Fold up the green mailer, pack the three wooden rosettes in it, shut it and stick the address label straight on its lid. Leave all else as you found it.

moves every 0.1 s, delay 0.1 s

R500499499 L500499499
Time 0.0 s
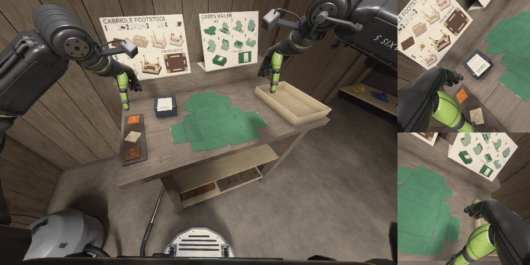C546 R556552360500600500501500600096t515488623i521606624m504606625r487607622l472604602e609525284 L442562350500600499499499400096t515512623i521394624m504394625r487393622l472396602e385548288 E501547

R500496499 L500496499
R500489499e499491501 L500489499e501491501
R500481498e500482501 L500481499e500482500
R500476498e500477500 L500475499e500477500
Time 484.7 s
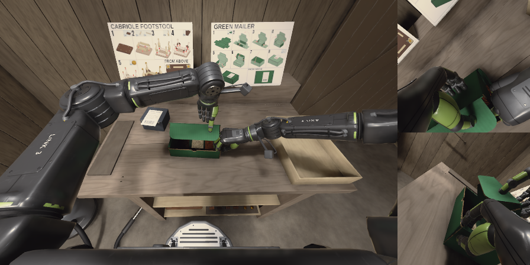C548 R521621331464593504407464508004t513536623i523553625m506555625r489543556l478542551e609544291 L510595345498596473494472404052t515489625i521422626m504421625r487421622l472419610e435549314 E500549

L499507504496500500500t501492500
L499505503t501491500
L499503502t501489499
Lt501488499
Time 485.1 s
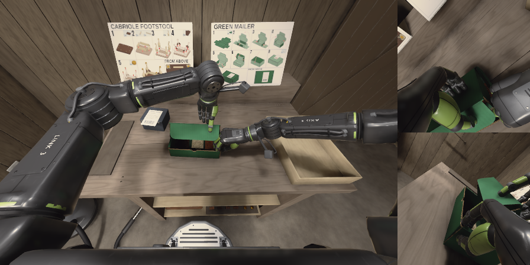C548 R521621331464593504407464508004t513536623i523553625m506555625r489543556l478542551e609544291 L510597346498595468494468405053t514490625i521422626m504421625r487421622l472419610e436550314 E500549

Lt501487499
Lt502486499
L498500504497500501500t502485499
L499498509493499501500t502484499
L499496511492499500500t502484499
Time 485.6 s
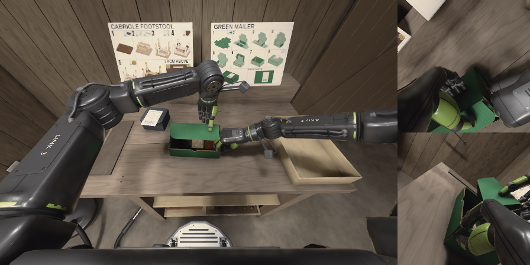C548 R521621331464593504407464508004t513536623i523553625m506555625r489543556l478542551e609544291 L510597347497593464494464407052t515489624i521422626m504421625r487421622l472419610e438550315 E500549

L499496511492500500500t502483498
L499501510494500501500
L499506508496499501500t502483498
L499507505
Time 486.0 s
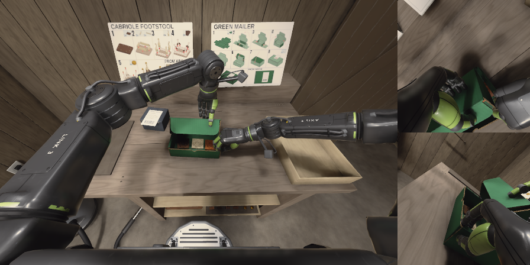C548 R521621331464593504407464508004t513536623i523553625m506555625r489543556l478542551e609544291 L511595351497588453494453412050t515487624i521422626m504421625r487421622l472419610e443550315 E500549

Lt502483498
hold
L498502501
Lt502483498
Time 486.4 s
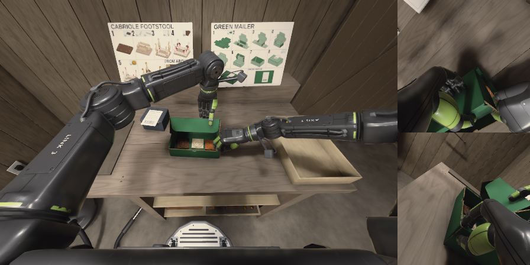C548 R521621331464593504407464508004t513536623i523553625m506555625r489543556l478542551e609544291 L511596351497588452495452412049t515486624i521422626m504422625r487421622l472419610e444550315 E500549

hold
hold
Lt503483498
hold
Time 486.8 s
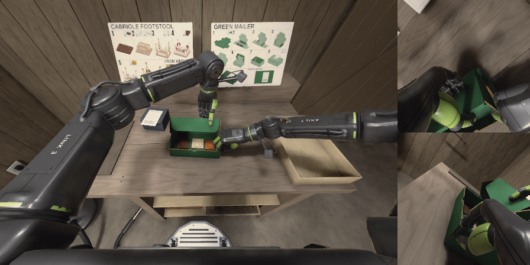C548 R521621331464593504407464508004t513536623i523553625m506555625r489543556l478542551e609544291 L511596351497588453495452412048t515485624i521422626m504422625r487421622l472419610e444550315 E500549

hold
hold
hold
Rt499518493i497485493m500493496
Rt499500500i500499500m500499500 Lt502485498
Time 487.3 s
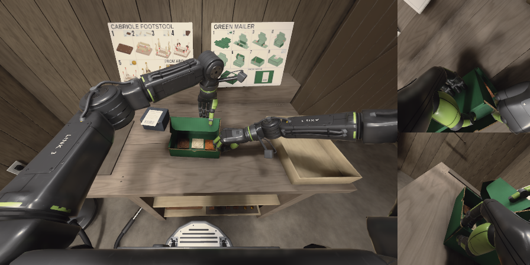C548 R521621331464593504407464508005t513535623i521554625m506555625r489543556l478542551e609544291 L511596351497588453494453412047t515484624i521422626m504421625r487421622l472419610e444550315 E500549

R499499499t500498500i500502500m500502500
Rt500496500i501504500m499504500
Rt500491500i501515500m500511499r500499502l500499501 Lm499500501
Rt501490501i501515499m500511500r501497503l501498505 Lt502486498
Rt501495501i502514499m500507500r500498506l501499503
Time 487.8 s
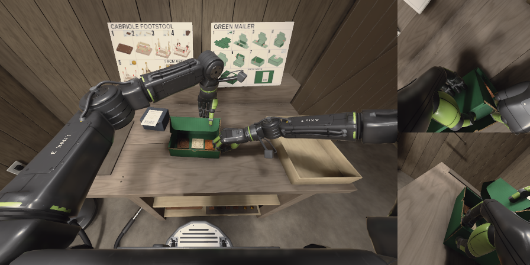C548 R521621331464593504407464508020t514528623i522562625m506563625r490542557l478541552e609544291 L511596351497588453495453412047t514484624i521422626m504421625r487421622l472419610e443550314 E500549

Rt501500501i502509500r500499504l501499505
Ri502506500l501499504 Lm500501501
Rr500500502
Ri502503501r500500502l500500502 Lt504487498
